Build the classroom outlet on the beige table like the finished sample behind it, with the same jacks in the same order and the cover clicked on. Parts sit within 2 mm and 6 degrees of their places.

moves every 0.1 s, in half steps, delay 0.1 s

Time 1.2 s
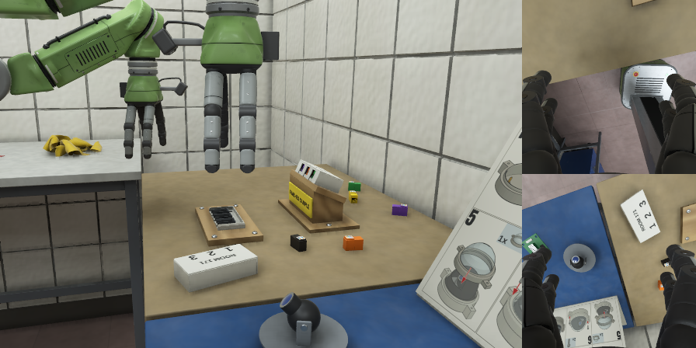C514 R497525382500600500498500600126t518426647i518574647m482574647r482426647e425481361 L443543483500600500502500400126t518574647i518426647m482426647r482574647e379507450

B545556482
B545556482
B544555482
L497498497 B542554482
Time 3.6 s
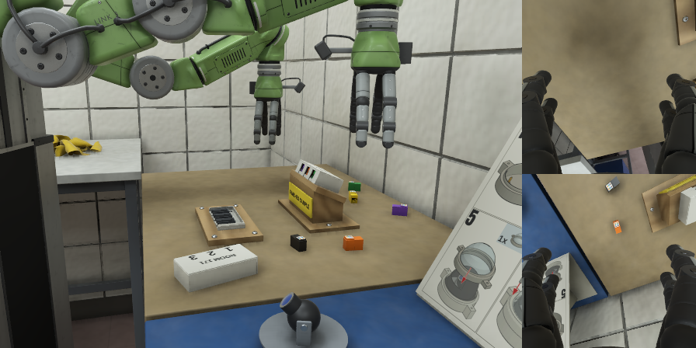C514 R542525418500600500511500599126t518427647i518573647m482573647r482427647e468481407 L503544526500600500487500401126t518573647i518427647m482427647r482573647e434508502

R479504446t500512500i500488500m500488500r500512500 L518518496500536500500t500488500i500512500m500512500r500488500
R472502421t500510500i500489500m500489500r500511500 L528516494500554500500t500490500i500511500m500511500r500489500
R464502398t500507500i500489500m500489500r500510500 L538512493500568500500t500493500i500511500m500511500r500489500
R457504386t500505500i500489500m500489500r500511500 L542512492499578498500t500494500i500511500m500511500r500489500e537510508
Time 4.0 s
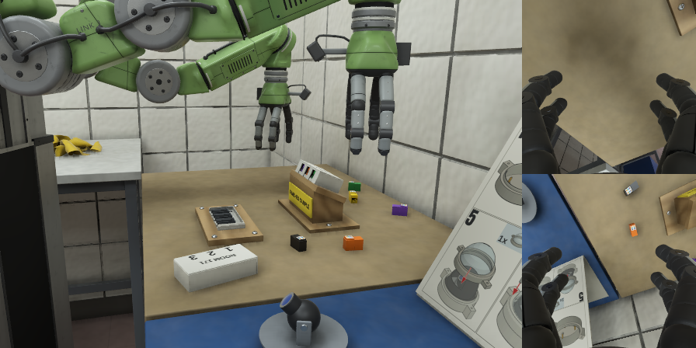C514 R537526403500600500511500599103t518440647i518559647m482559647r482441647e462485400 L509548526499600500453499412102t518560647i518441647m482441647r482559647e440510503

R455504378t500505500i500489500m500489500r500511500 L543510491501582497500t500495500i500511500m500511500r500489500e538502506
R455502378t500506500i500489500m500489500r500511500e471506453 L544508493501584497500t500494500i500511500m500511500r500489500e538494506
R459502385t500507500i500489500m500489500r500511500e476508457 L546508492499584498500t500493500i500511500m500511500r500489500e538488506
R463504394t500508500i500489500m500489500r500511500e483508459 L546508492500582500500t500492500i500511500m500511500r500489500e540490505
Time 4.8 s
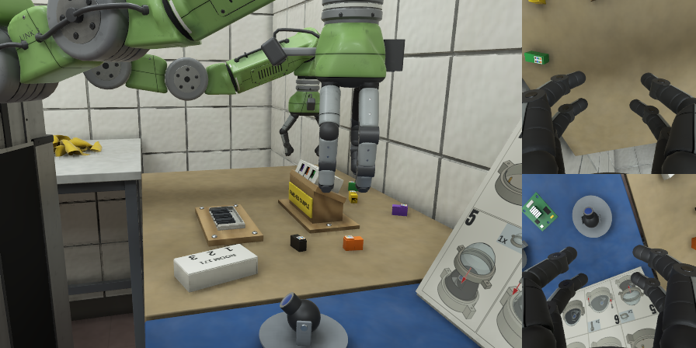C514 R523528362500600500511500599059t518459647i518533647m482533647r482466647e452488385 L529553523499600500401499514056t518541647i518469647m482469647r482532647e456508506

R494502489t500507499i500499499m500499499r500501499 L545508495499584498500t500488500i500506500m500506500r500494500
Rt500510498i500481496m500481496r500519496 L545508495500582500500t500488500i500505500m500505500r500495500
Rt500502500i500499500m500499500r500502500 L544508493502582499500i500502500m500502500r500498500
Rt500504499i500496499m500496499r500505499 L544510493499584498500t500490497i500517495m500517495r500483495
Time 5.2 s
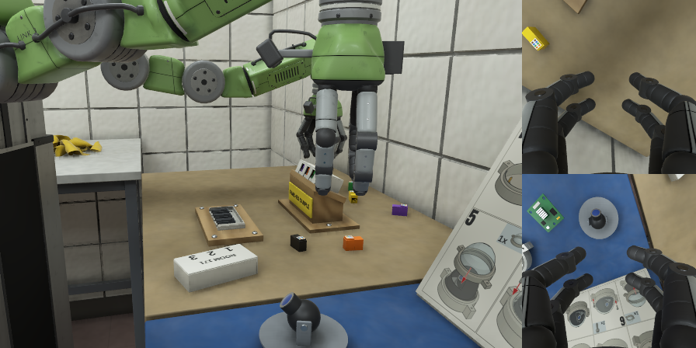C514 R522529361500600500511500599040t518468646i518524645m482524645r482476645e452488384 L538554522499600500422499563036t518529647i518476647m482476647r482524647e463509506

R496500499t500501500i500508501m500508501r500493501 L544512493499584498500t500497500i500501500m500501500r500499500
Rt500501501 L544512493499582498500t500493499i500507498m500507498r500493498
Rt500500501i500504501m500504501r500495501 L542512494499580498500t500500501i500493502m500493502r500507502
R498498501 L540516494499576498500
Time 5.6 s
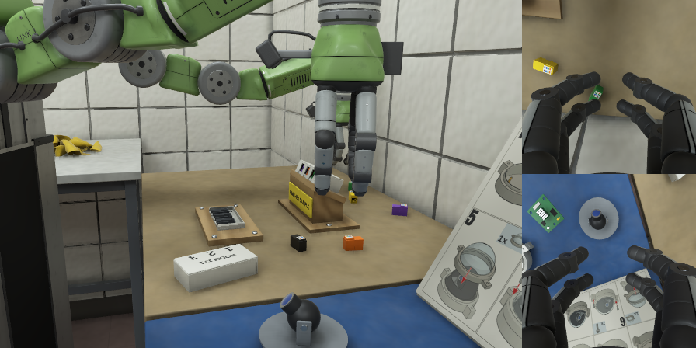C514 R522529360500600500511500599045t518469647i518530646m482530646r482471646e452488384 L549558520499600500479500598022t518521646i518483645m482483645r482517645e474510507

L532522495501562497500i500494501m500494501
L524528496501548497500
L512528498501528497500
L504524499500512500500
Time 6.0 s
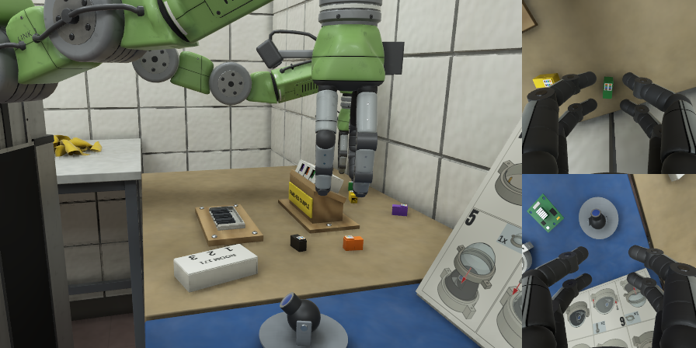C514 R522529361500600500511500599045t518469647i518530647m482530647r482470647e452488384 L555563519500600500515500599029t518523646i518477646m482477646r482522647e479511507

L498514501
Le502520499
Le500520500
hold
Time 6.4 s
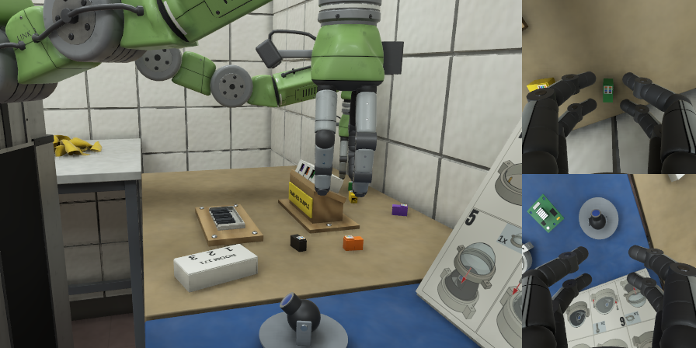C514 R522529361500600500511500599045t518469647i518530647m482530647r482470647e452488384 L555566519500600500516500599029t518523646i518477646m482477646r482522647e479513507

hold
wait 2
R496498499 L496496499
L495496498
R496498499
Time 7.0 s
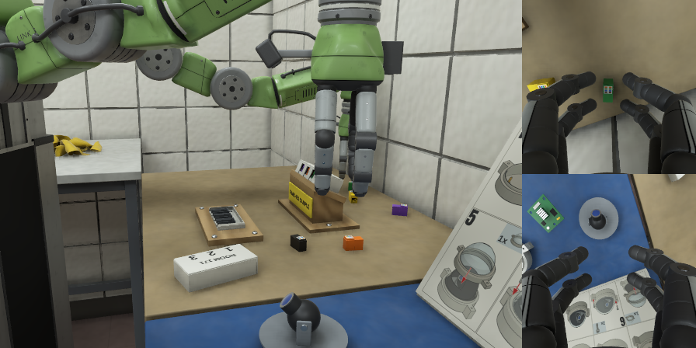C514 R522529360500600500511500599045t518469647i518530647m482530647r482470647e452488384 L555565519500600500516500599029t518523646i518477646m482477646r482522647e479513507

hold
hold
hold
L494510502t500499500i500501500m500501500r500498500
L492520501t500495499i500507498m500507498r500492498
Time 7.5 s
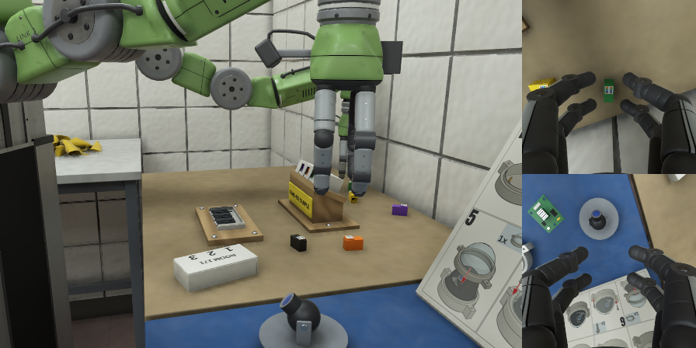C514 R522529360500600500511500599045t518469647i518530647m482530647r482470647e452488384 L555566519500600500516500599029t518522646i518477646m482477646r482522647e479513507

L492526501t500498500i500502500m500502500r500498500
L496524499t500498499i500503499m500503499r500496499
L498518501t500494498i500508498m500508498r500491497
L498510501t500496501i500503501m500503501r500496501
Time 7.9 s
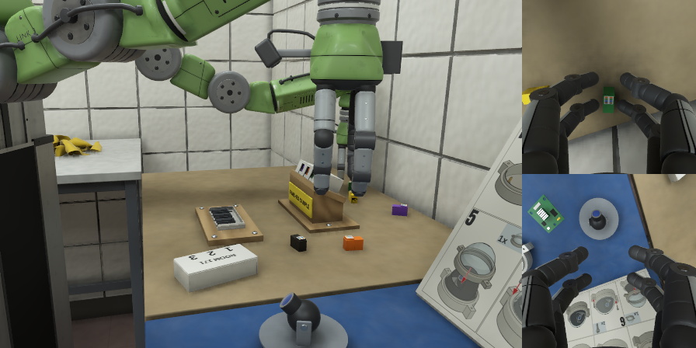C514 R522529360500600500511500599045t518469647i518530647m482530647r482470647e452488384 L554571519499600500516500599019t518518645i518482645m482482645r482516645e478515507

L497504499t500498501m500502501
Lt500499502i500501502m500496502r500504502
Lt500496499i500507498m500507498r500493498
L498494501t500490496i500515494m500515495r500485494
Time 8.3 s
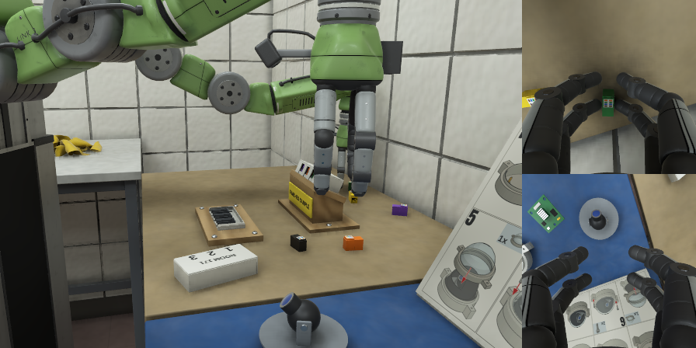C514 R522529360500600500511500599045t518469647i518530647m482530647r482470647e452488384 L554572519500600500516500599014t518515647i518485647m482483646r482515647e478515507

L498482501t500499500i500501500m500501500r500499500
L497464499t500503501i500495502m500500501r500502501
L499436492499504498500t500505502
L501416478499510498500r500501500
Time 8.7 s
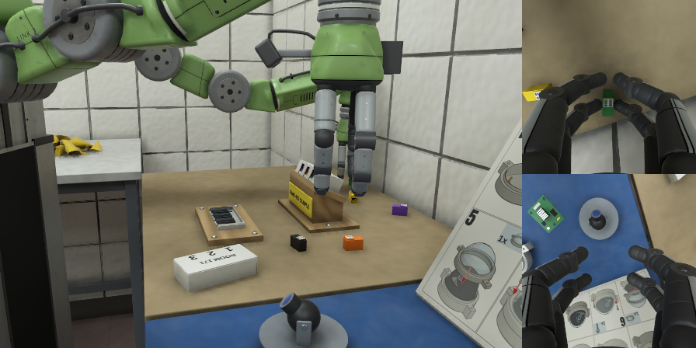C514 R522529361500600500511500599045t518469647i518530647m482530647r482470647e452488384 L554565519500600500517500599010t518513646i518487646m482485647r482514647e478513507

L506412451500522500500m500502500
L511420422501536502500e525464468
L512438402501548502500m500501500r500499500e523470458
L511454392500556500500e519476453
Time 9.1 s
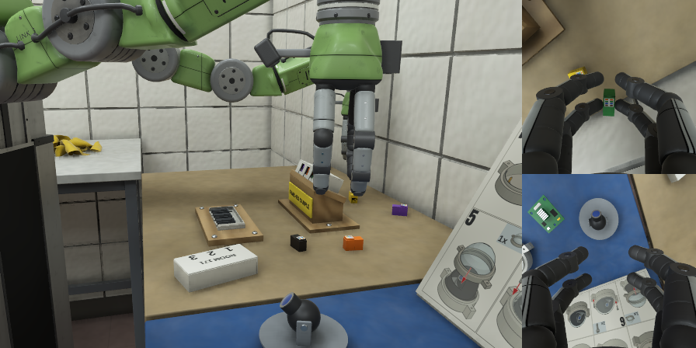C514 R522529360500600500511500599045t518469647i518530647m482530647r482470647e452488384 L556549504500600500540499592012t518514646i518486646m482486647r482515647e482507500

L503468389500562500500e514482449
R496498501 L497474389500566500500e511484447
Re504502499 L487478390498568501500m500501499r500498499e501482449
L476482392498572501500
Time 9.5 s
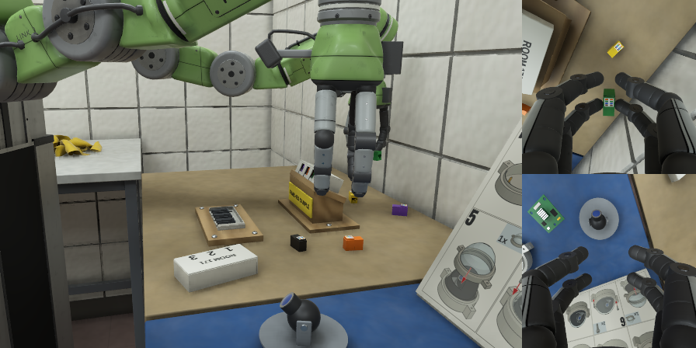C514 R522529360500600500511500599045t518469647i518530647m482530647r482470647e452488384 L557543480500600501578499563012t518514646i518486646m482486647r482515647e483503489

L463488396500576500500
L453490404500578500500
L440492413499580503500
L428494422499582503500
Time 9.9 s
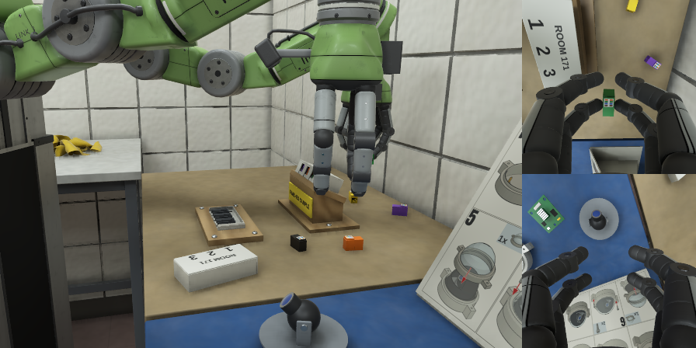C514 R522529360500600500511500599045t518469647i518530647m482530647r482470647e452488384 L547541459500600501599500510012t518514646i518486646m482485647r482514647e477505480

L415498435500580500500
L407500446500578500500
L398502458499576503500
L393504468499574503500
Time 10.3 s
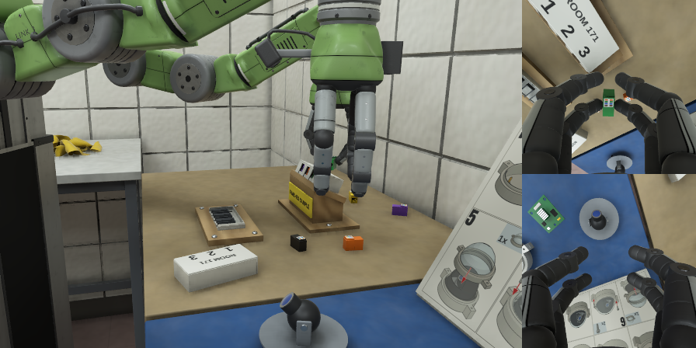C514 R522529360500600500511500599045t518469647i518530647m482530647r482470647e452488384 L531541448501600501591499460012t518514646i518486646m482485647r482514647e467507477

L388510478501570502500r500498499
L387516487501566502500
L386524496499562503500
L388532501499556504500m500502500r500498500
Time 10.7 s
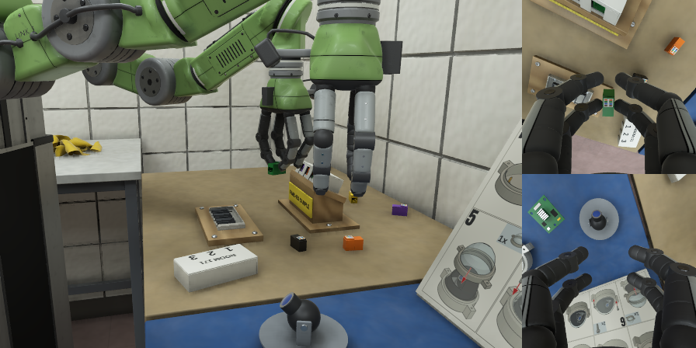C514 R522529360500600500511500599045t518469647i518530647m482530647r482470647e452488384 L505544443502600500555499417012t518514646i518486646m482485647r482514646e443510482

L400550506501548504500
L420566507501538502500
L448574508501522502500
L475570507501510502500m500503499
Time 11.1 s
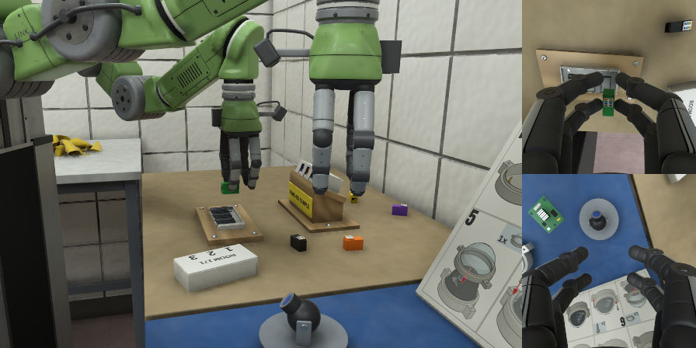C514 R522528360500600500511500599045t518469647i518530647m482530647r482470647e452488384 L488556444501600500530500404012t518514646i518486646m482485647r482514647e430521488

L492554503
L498536501
L498518501
hold
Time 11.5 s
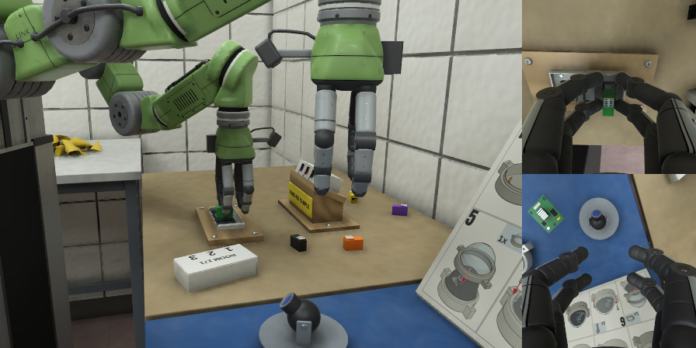C514 R522529360500600500511500599045t518469647i518530647m482530647r482470647e452488384 L487565444500600501528501404012t518514646i518486646m482486647r482514647e429527489

hold
hold
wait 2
L499500503
hold
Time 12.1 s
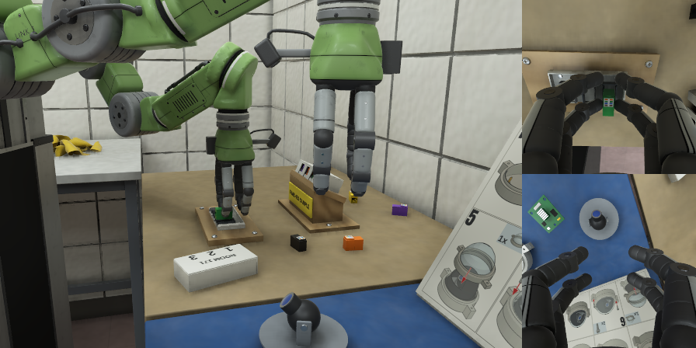C514 R522529360500600500511500599045t518469647i518530647m482530647r482470647e452488384 L487565444500600501528500404012t518514646i518486646m482486647r482514647e429527489

L499498503
L499498503m500503498
hold
Lr500498499
hold
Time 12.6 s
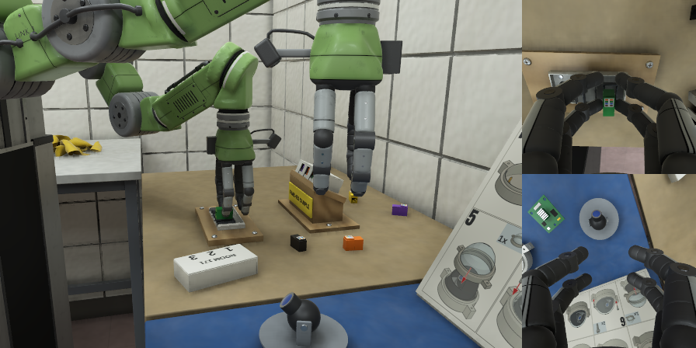C514 R522529360500600500511500599045t518469647i518530647m482530647r482470647e452488384 L487565444500600501528500404012t518514646i518486646m482486646r482514647e429527489

hold
L500500500m500502500
L501500497
L501502497
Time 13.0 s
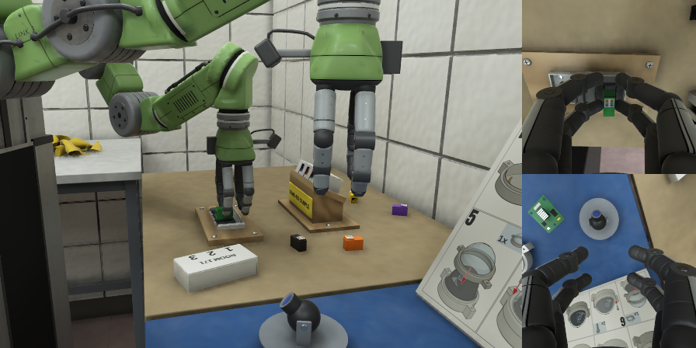C514 R522529360500600500511500599045t518469647i518530647m482530647r482470647e452488384 L487565444500600501528500404012t518514646i518486646m482486646r482514647e429527489

L498504501r500498499
L498508501
L498508501
L499504503
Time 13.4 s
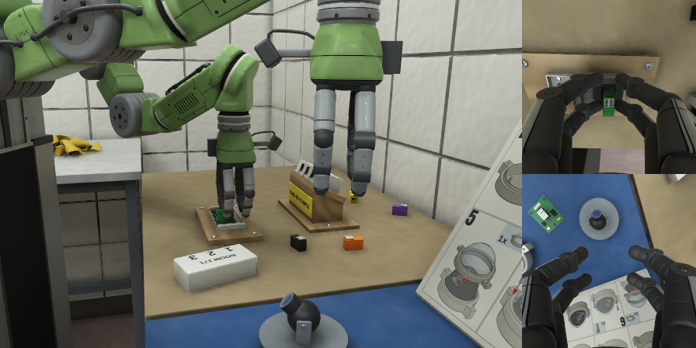C514 R522529360500600500511500599045t518469647i518530647m482530647r482470647e452488384 L487567444500600501528501404012t518514646i518486646m482486646r482514646e430528489

hold
L498500501
hold
hold
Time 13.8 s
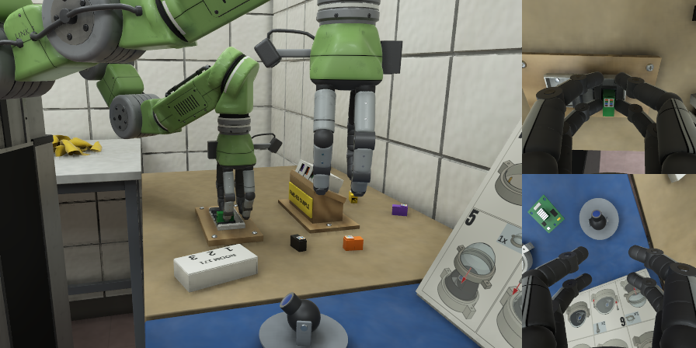C514 R522529360500600500511500599045t518469647i518530647m482530647r482470647e452488384 L487567444500600501528500404012t518514646i518486646m482486646r482514646e430528489

hold
L499500503
L496504501
L496504501m500502500r500497499
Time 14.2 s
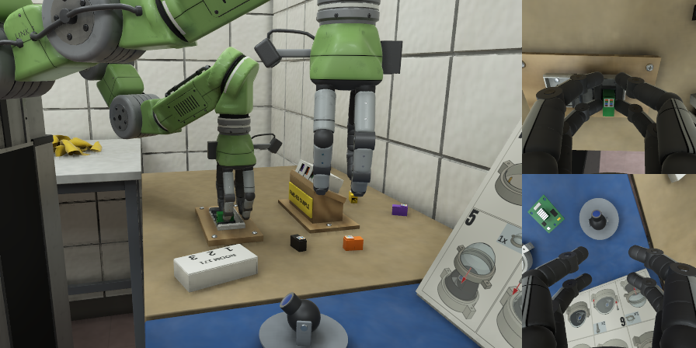C514 R522529360500600500511500599045t518469647i518530647m482530647r482470647e452488384 L487568444500600501528500404012t518514646i518486646m482486646r482514646e429528489

L498504501t500503500i500497500m500499500r500501499
L498502501t500509500i500491500m500492500r500508499
L496498501m500491500r500509500
Lt500508501i500492501
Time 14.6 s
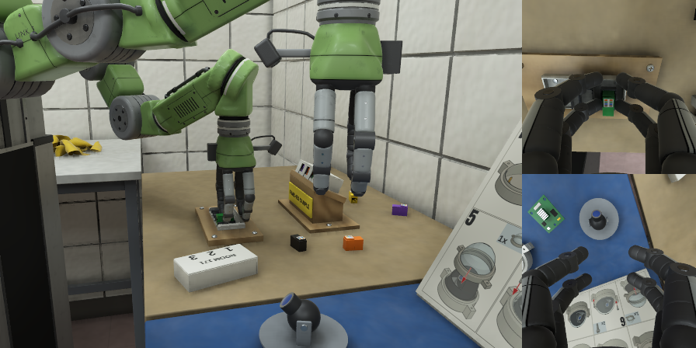C514 R522529360500600500511500599045t518469647i518530647m482530647r482470647e452488384 L487568444500600500528500404017t518517646i518483646m482484647r482516646e429529489

L499496503i500497500
L501480502t500501500i500499500
L506460498500496500500t500499500
L522442490500486500500
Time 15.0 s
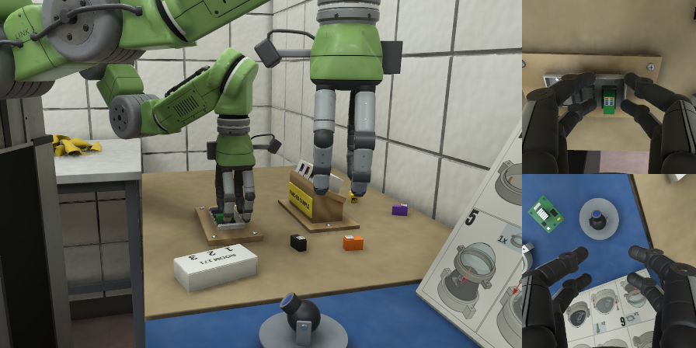C514 R522529360500600500511500599045t518469647i518530647m482530647r482470647e452488384 L487565444500600500529500404031t518524647i518477646m482477647r482523646e430526489

L541434479500472500500
L572446468499452503500
L595464462497436503500
L606480464497426503500
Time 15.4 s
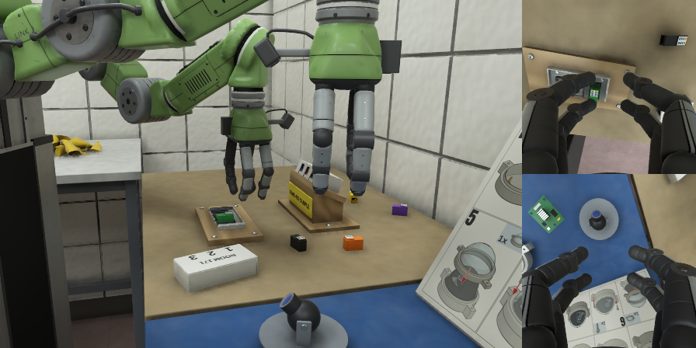C514 R522528360500600500511500599045t518469647i518530647m482530647r482470647e452488384 L499554438498600500553501415030t518523647i518477646m482477647r482523646e443515480

L609486472496420501500
L607492483496416499500
L604496495495414498500
L601500509495414498500
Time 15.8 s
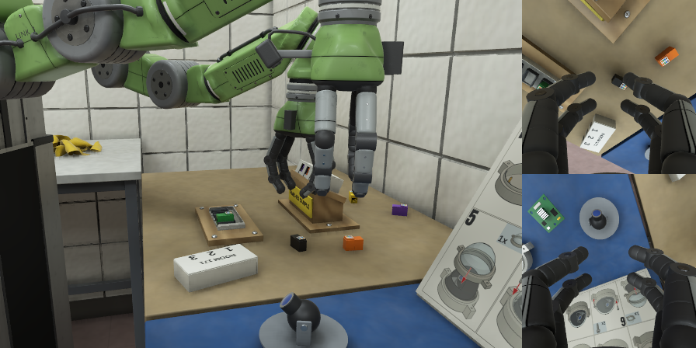C514 R522529360500600500511500599045t518469647i518530647m482530647r482470647e452488384 L522552433497600497591502459030t518523647i518477646m482477647r482523646e461507473

L597502523495414498500
L591504536494414496500
L589506547494414496500
L583508562496414495500
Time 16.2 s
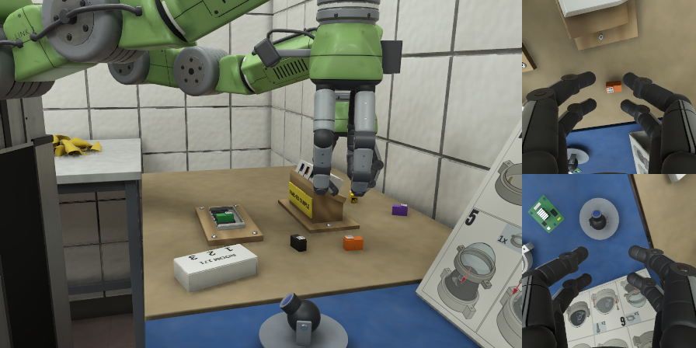C514 R522529360500600500511500599045t518469647i518530647m482530647r482470647e452488384 L542552437500600493598501520030t518523647i518477646m482477647r482523646e473502474

L579508574496416495500
L570512583495418493500
L564514592495420493500
L556518597498424494500
